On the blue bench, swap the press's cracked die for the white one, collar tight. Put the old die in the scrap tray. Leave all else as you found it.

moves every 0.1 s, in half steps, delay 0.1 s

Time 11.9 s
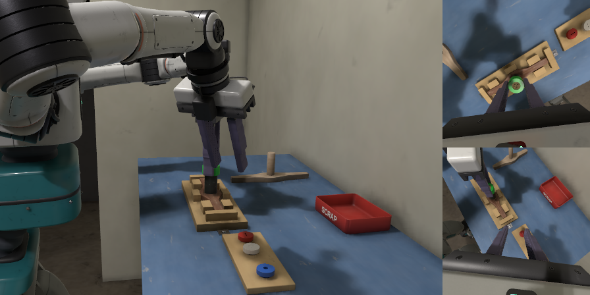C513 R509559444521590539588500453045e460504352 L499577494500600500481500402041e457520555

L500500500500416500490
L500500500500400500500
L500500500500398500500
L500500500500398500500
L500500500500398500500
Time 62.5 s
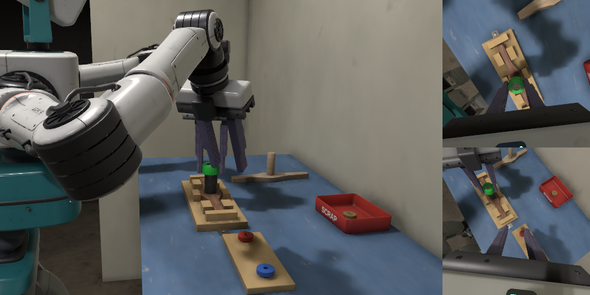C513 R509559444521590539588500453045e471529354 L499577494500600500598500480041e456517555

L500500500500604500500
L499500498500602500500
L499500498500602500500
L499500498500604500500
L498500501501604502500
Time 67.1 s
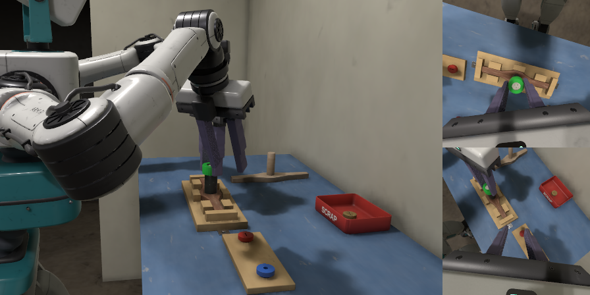C513 R509559444521590539588500453045e471529354 L499577493500600500451500587041e455509554

L500500500500604500500
L500500500500604500500
L500500500500602500500
L500500500500602500500
L500500500500604500500
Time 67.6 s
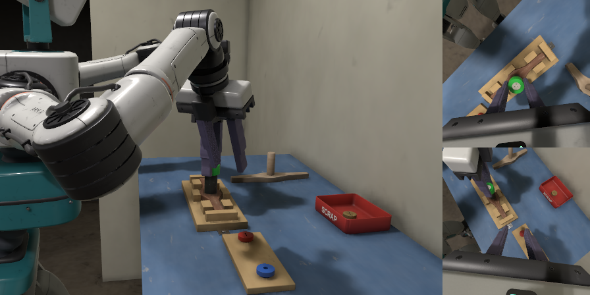C513 R509559444521590539588500453045e471529354 L499577493500600500546500589041e456513555

L500500500500604500500
L500500500500602500500
L500500500500602500500
L500500500500604500500
L500500500500604500500
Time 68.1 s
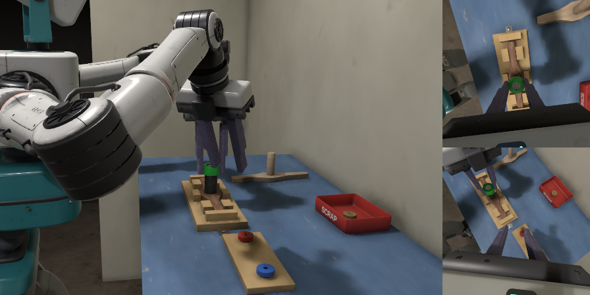C513 R509559444521590539588500453045e471529354 L499577494500600500600500510041e456516555

L500500500500602500500
L500500500500602500500
L500500500500604500500
L500500500500604500500
L500500500500602500500
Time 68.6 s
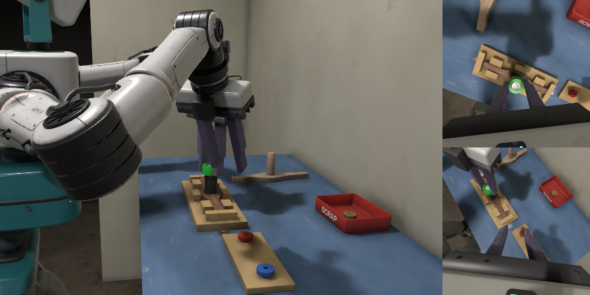C513 R509559444521590539588500453045e471529354 L499577494501600500570500428041e457518555

L500500500501602502500
L500500500501604502500
L499500498500604500500
L497500500500602500500
L498500501500596500512
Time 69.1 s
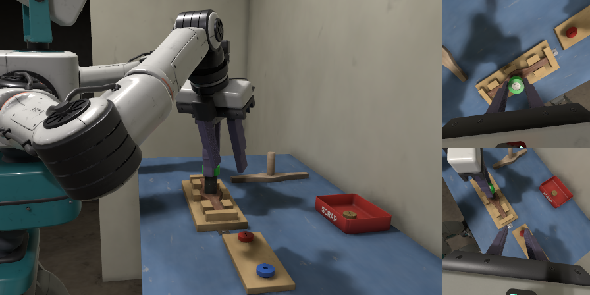C513 R509559444521590539588500453045e471529354 L499577493500600500469500405041e457520555

L500500500500564500500
L500500500501526502500
L500500500501508502500
hold
hold
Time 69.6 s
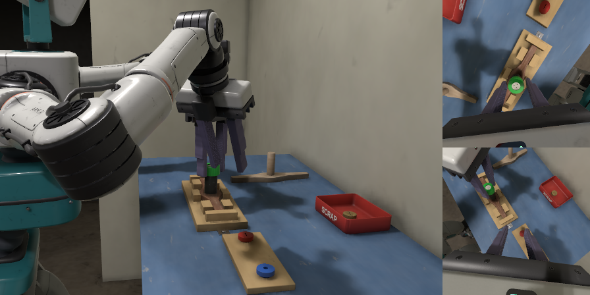C513 R509559444521590539588500453045e471529354 L499577493500600500434500425053e457521555

hold
hold
L500500500500454500500
L500500500500410500500
L500500500500398500500
L500500500499396498500
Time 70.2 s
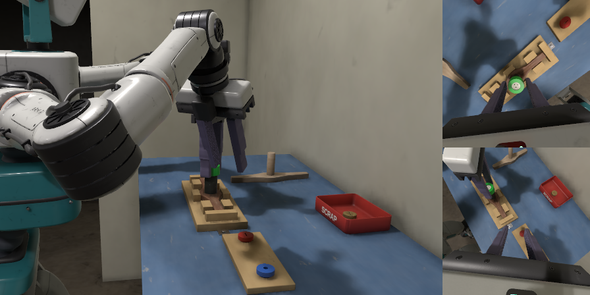C513 R509559444521590539588500453045e471529354 L499577494500600500463500407053e457520555

L500500500499396498500
L500498500500396500500e497488502
L500498500498396501500
L499500498498396501500
L500502500500398500500
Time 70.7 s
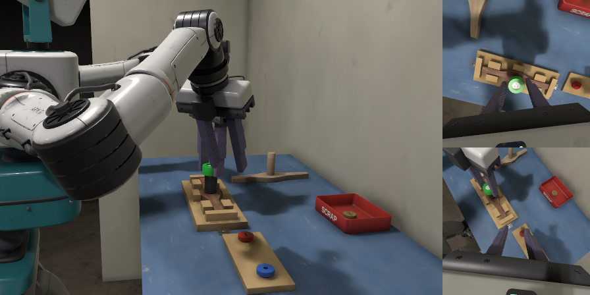C513 R509559444521590539588500453045e471529354 L499577494500600500566500425053e457518555

L500500500500398500500
L500500500500396500500
L500500500500396500500
L500500500500396500500
L500500500500396500500
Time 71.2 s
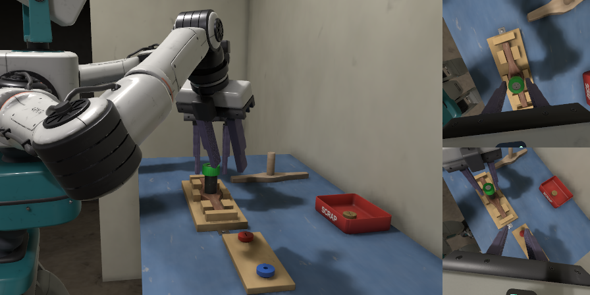C513 R509559444521590539588500453045e471529354 L499577494500600500599500515053e456516555

L500500500500396500500
L500500500500398500500e496484501
L500500500499398498500
L500500500499396498500
L500500500500396500500
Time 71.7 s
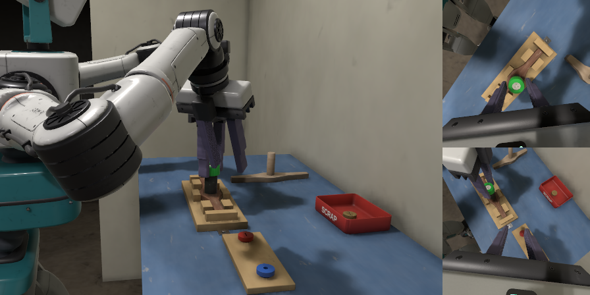C513 R509559444521590539588500453045e471529354 L499577494500600500541500591053e456513555

L500500500500396500500
L500500500500396500500
L500498500500396500500
L500498500500396500500
L500500500500398500500
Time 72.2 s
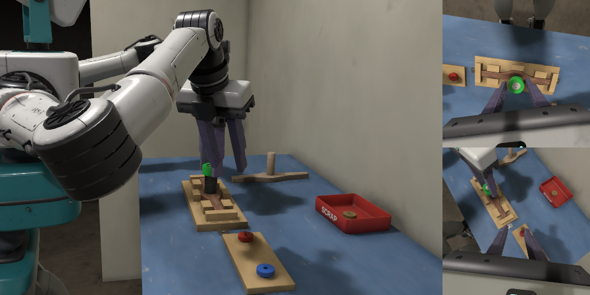C513 R509559444521590539588500453045e471529354 L499577494500600500445500583053e455510554

L500500500500398500500
L499500498500402500460
L500500500500436500460
L500500500500474500460
hold
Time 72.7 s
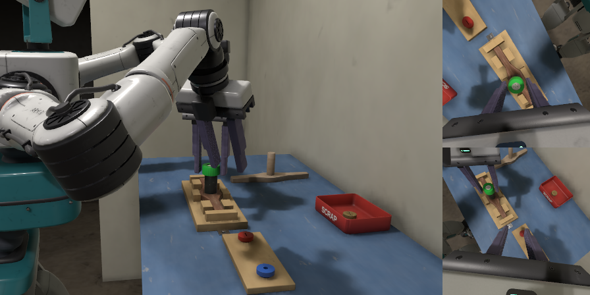C513 R509559444521590539588500453045e471529354 L499577493500600500402500520053e454507554

L500500500500506500460
L500500500500544500490
L500500500500584500490
L500500500500602500490
L500500500500604500500
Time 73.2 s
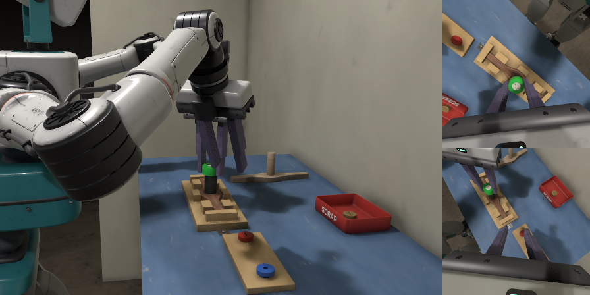C513 R509559444521590539588500453045e471529354 L499577493500600500419500558041e455508554

L500500500500604500500
L500500500500604500500
L500500500500604500500
L500500500500604500500
L500500500500602500500
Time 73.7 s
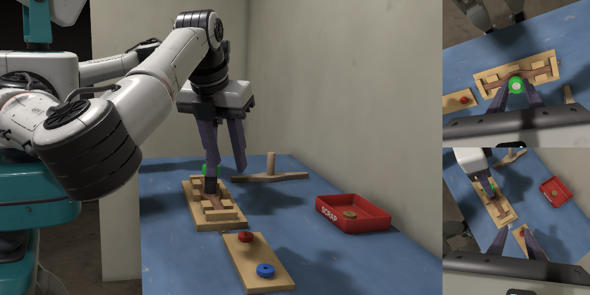C513 R509559444521590539588500453045e471529354 L499577494500600500506500600041e455512555

L500500500500602500500
L500500500500604500500
L500500500500604500500
L500500500500604500500
L500500500500604500500
